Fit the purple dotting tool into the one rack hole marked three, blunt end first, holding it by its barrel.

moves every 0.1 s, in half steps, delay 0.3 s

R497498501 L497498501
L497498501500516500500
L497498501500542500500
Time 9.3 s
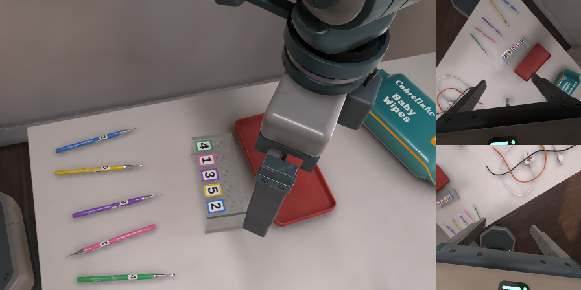C558 R470594244500600500460500408128e396537202 L522608309500600500540500592128e471550376

L497498501500572500500
L496498500500598500500
L496498500500616500500e501508491
L497498501500624500500
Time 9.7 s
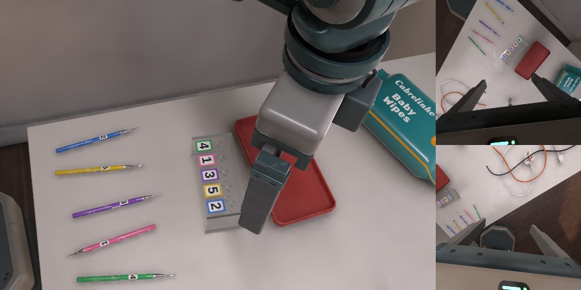C558 R470594244500600500460500408128e396537202 L522607309500600500550500586128e471551376

L497496501500628500500
L498496499498628499500e502504489
L498498499498624499500
L497498501498614499460
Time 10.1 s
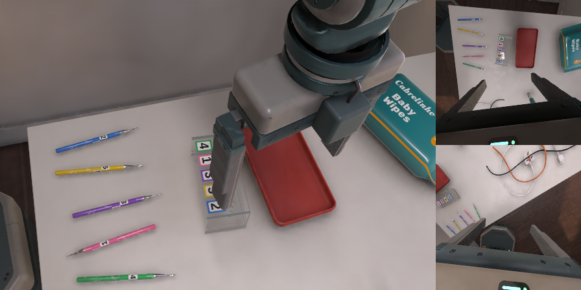C558 R470594244500600500460500408128e396537202 L522608309500600500591500541128e471552376

L479508503500594500460
L451522510500570500460
L422538515500552500460
L399552522499544502460e501528571
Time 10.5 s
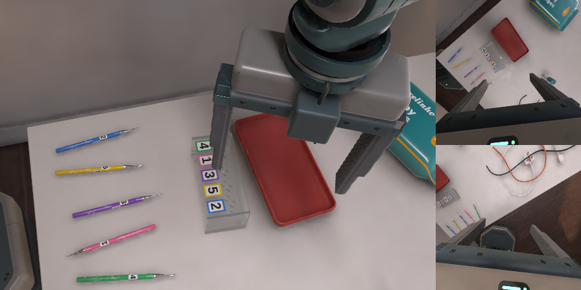C558 R470594244500600500460500408128e396537202 L522608309500600500597500476105e471552376

L386562523498544503483
L380568522498544503500
L379572524498544503500
L380576522498544503500
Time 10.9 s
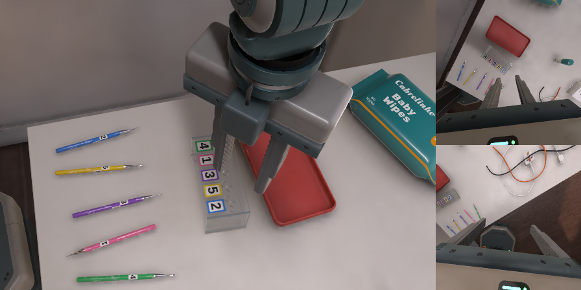C558 R470594244500600500460500408128e396537202 L513613310500600500586500449040e471556384

L385578522500546504500
L390582521499548506500e496546537
L401582519499548506500e495544535
L415582515497548505500e496544526
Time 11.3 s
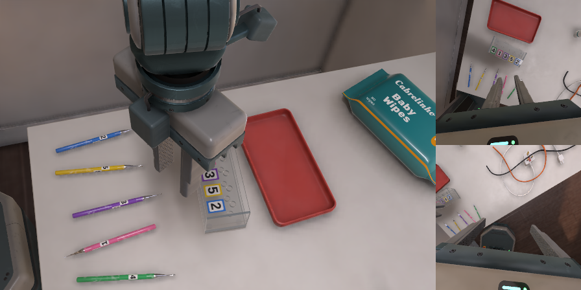C558 R470594244500600500460500408128e396537202 L493625315499600499569500428034e471562396

L434576511498544503500e498542515
L454564506498540503500
L472548504498530503500
L485530502499522502500
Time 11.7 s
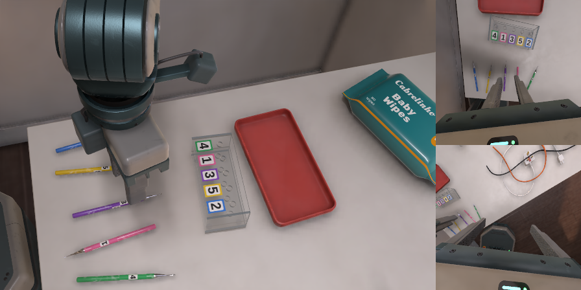C558 R470594244500600500460500408128e397537202 L479637317497600499551501414034e470569402

L492518502
L496508500498506499500
hold
hold
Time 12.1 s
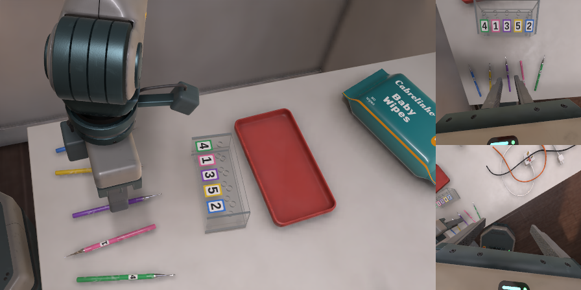C558 R470594244500600500460500408128e397537202 L473647318495600499532501405034e469574404

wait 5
L496496500
hold
hold
L497496501
hold
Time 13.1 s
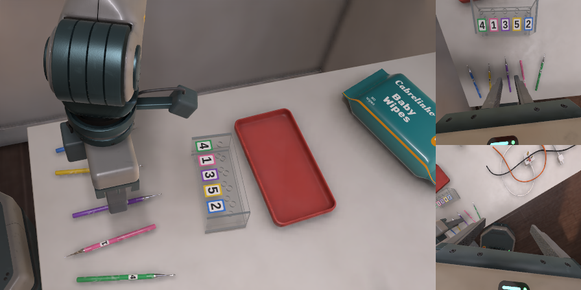C558 R470594244500600500460500408128e397537202 L473648318495600498531500405034e469575404

hold
L498500499
L500516500
L500534500500502500500
L499548502
L499552502
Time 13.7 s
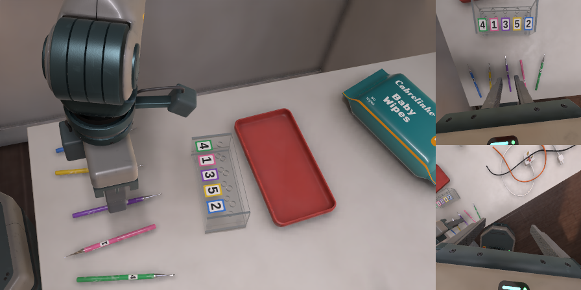C558 R470594244500600500460500408128e397537202 L473647318495600498531500405034e469574404

L499542502
L497532501
hold
hold
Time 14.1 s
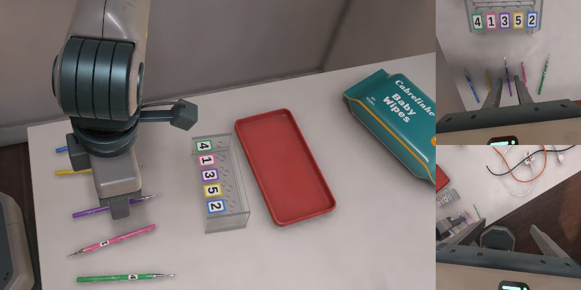C558 R470594244500600500460500408128e397537202 L473655319495600498530500405034e469578404

hold
L497500501500500500466
hold
hold
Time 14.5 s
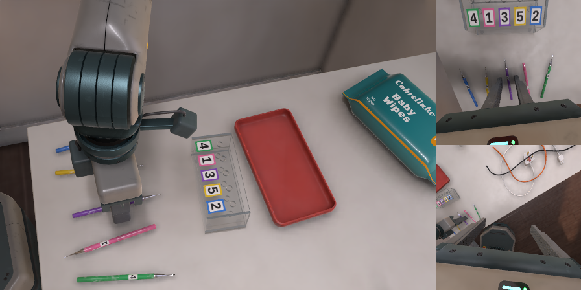C558 R470594244500600500460500408128e397537202 L473658319495600498530500405034e469580404

L498498499
L498496499
L498484499
L498468499
L498448499
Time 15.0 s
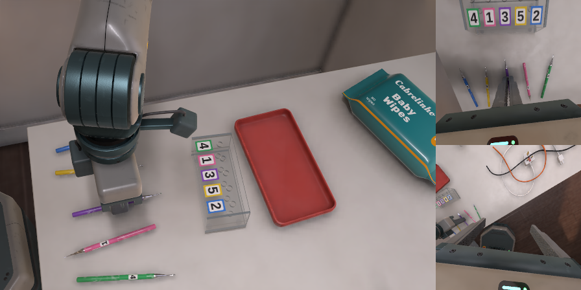C558 R470594244500600500460500408128e397537202 L473658319495600498530500405006e469580404

L497436501
L497448501
L497468501502500501500
hold
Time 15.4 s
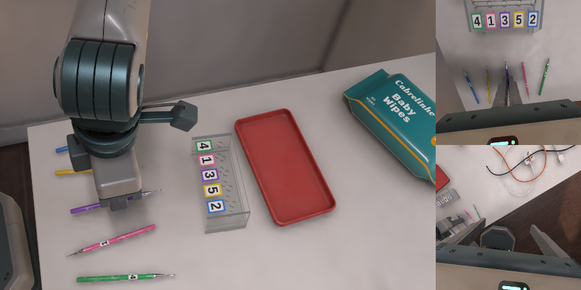C558 R470594244500600500460500408128e397537202 L473653319495600498530500405006e469579404

L498494499
Le501496494
hold
hold
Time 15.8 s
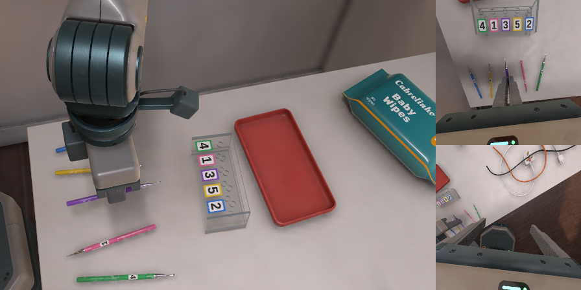C558 R470594244500600500460500408128e397537202 L473648319495600499530500405006e469576404

hold
L506486499500502488500
L514470500500506477500
L528454501502510463500
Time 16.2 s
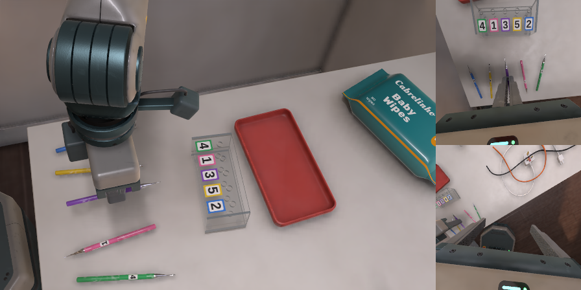C558 R470594244500600500460500408128e397537202 L473648319494600499530501405006e469575404

L536446503501512456500
L545444504502512452500
L551444506502512452500
L557446507503514450500
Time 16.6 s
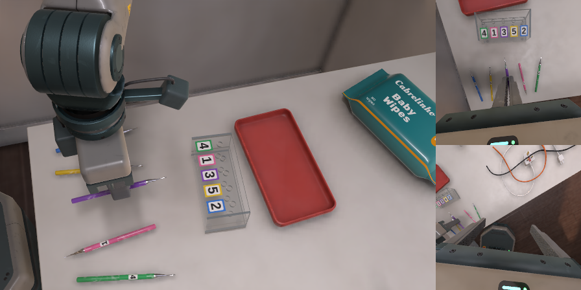C558 R470594244500600500460500408128e397537202 L476644319507600499527497404006e469572404

L560450509503514450500
L562452510503514450500e495478511
L562456510503514450500e495484511
L563458513501514449500e493488519
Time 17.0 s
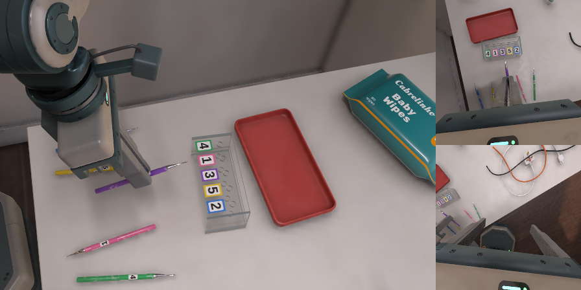C558 R470594244500600500460500408128e397537202 L485635320533594498518492402006e469567405

L563462513501514449500e493500522
L563466513501514449500
L558470513503512450500
L555476513503512450500
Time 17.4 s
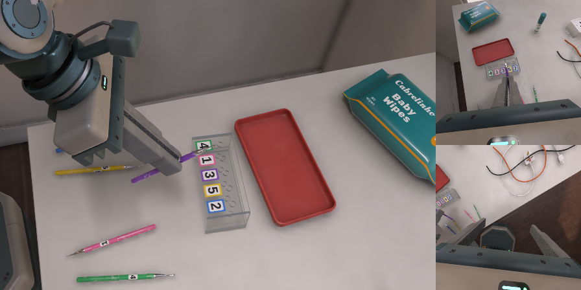C558 R470594244500600500460500408128e397537202 L495629322557582496508489401006e468564407

L551478513501514449500
L546484512501514449500
L539488510501514449500
L532492508501514449500
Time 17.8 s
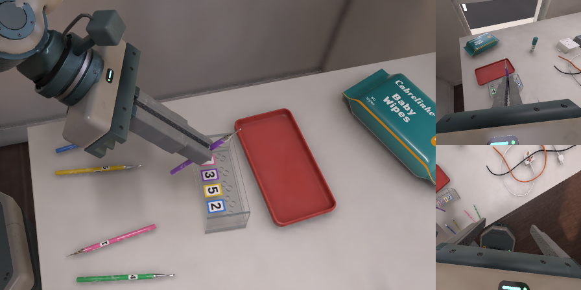C558 R470594244500600500460500408128e397537202 L505625324577564492498490401006e467566411

L525496509501514449500
L517500506501514449500
L507504504503514450500
L496506502502512454500e499544497
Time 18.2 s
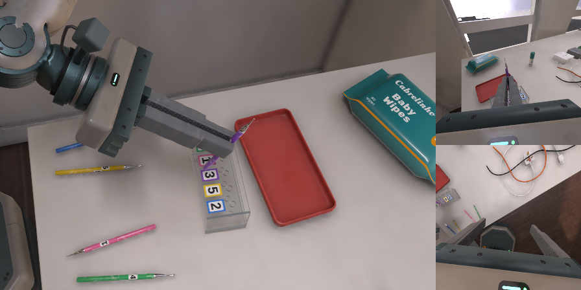C558 R470594244500600500460500408128e397537202 L511623325589544487489492401006e466571415

L490506501501510461500
L488506500501508472500
L491504499500506481500
hold
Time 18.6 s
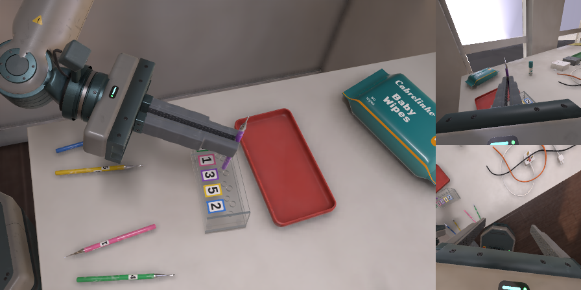C558 R470594244500600500460500408128e397537202 L513624326596519480480497402006e465579417

hold
hold
L497498498
hold
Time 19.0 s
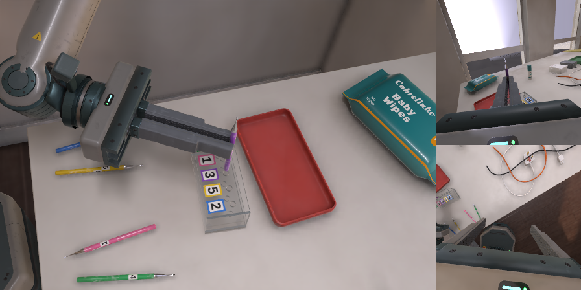C558 R470594244500600500460500408128e397537202 L512625326597506476476500403006e465583416

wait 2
L496504500499500497500
L496508500
L496512500
L498510499
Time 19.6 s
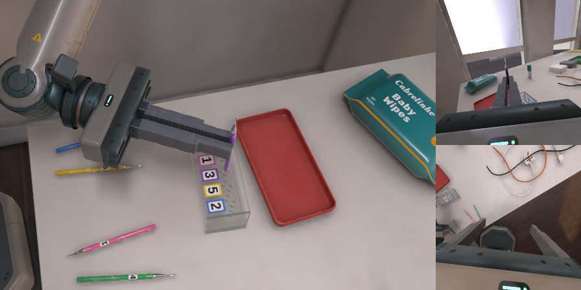C558 R470594244500600500460500408128e397537202 L512625326597506476476500403006e465583416

L498508499
L498506499
L498504499
L498506499
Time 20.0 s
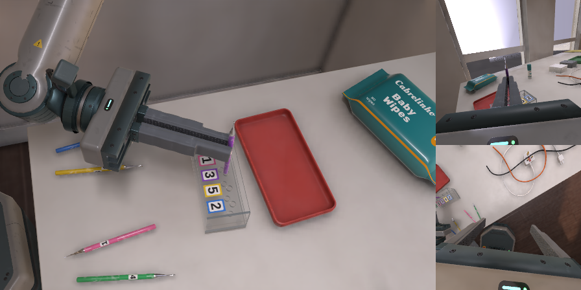C558 R470594244500600500460500408128e397537202 L512627326597505476476500403006e465585415

hold
hold
hold
L496498500
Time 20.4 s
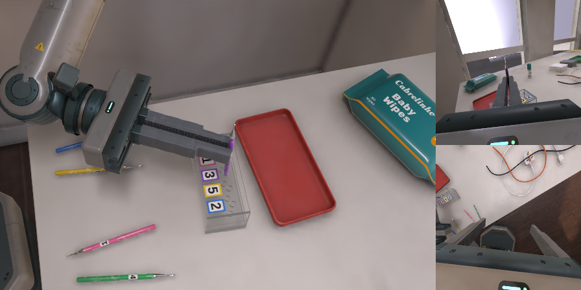C558 R470594244500600500460500408128e397537202 L512628326597505476476500403006e465586415

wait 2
L498506499
L498514499
L497524501
L496528500
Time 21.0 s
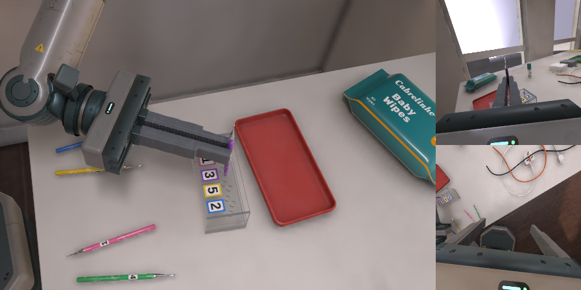C558 R470594244500600500460500408128e397537202 L512629326597505476476500403006e465586415

L496530500
L497530498
L498528499
L498526499
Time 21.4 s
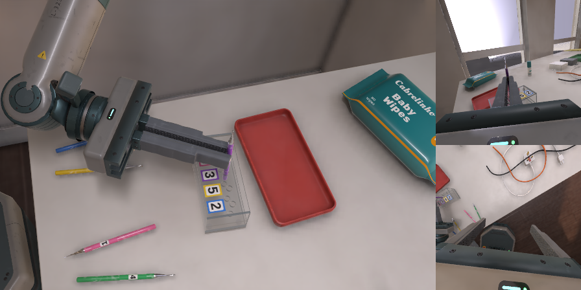C558 R470594244500600500460500408128e397537202 L512633326597505476476500403006e465588414

L497522501
L496520500
L498514499
L498510499
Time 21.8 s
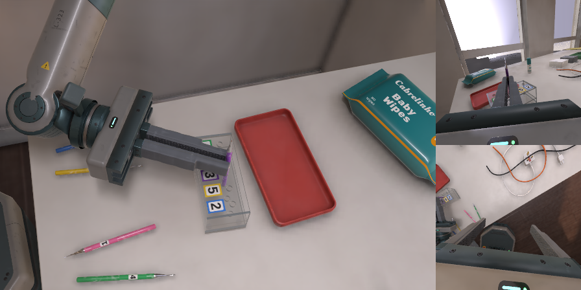C558 R470594244500600500460500408128e397537202 L512638326597505476476500403006e465591413

L498506499
hold
hold
hold
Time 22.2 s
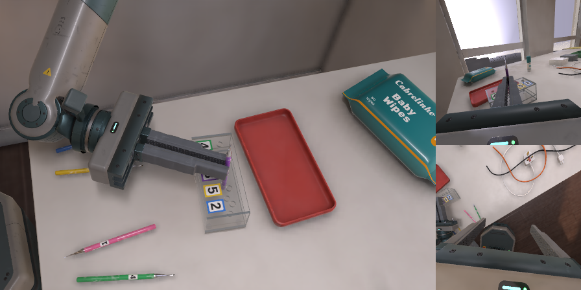C558 R470594244500600500460500408128e397537202 L512640326597505476476500403006e465593413

L496502500502500501526
hold
L497498501500500500500
hold
L489496503
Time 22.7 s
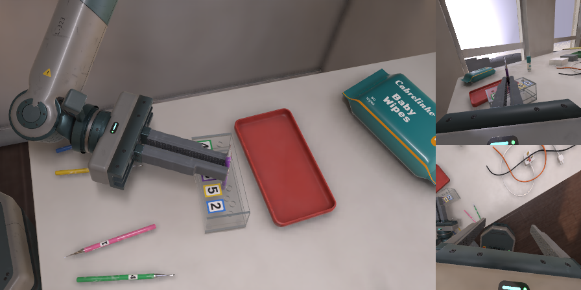C558 R470594244500600500460500408128e397537202 L512640326597504476476500403008e465594413

L472494506e492516509
L451482510e488518519
L431458516
L427426516
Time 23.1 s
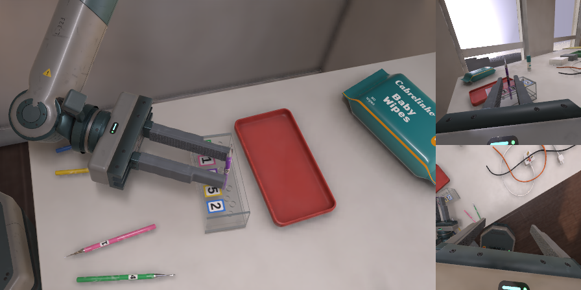C558 R470594244500600500460500408128e397537202 L512640326597505476476500403032e464594413

L434402515
L454404509
L474434505
hold
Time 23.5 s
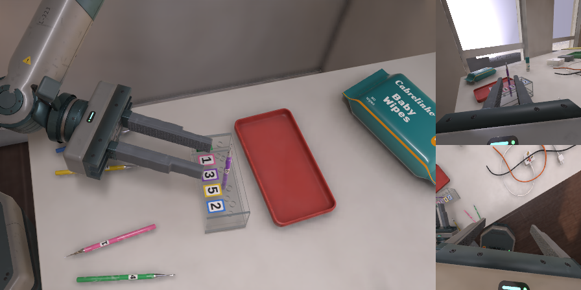C558 R470594244500600500460500408128e397537202 L503636329597505476476500403032e463595416

hold
hold
hold
hold
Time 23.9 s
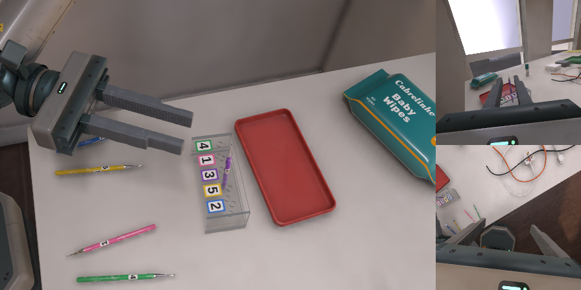C558 R470594244500600500460500408128e397537202 L497624330597505476476500403032e462591419

hold
hold
hold
hold
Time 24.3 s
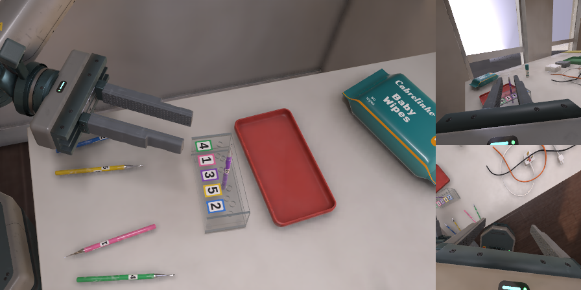C558 R470594244500600500460500408128e397537202 L497624330597505476476500403032e462591419

hold
hold
hold
hold
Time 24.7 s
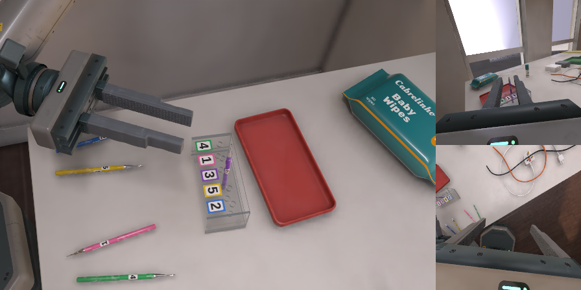C558 R470594244500600500460500408128e397537202 L497624330597505476476500403032e462591419

done
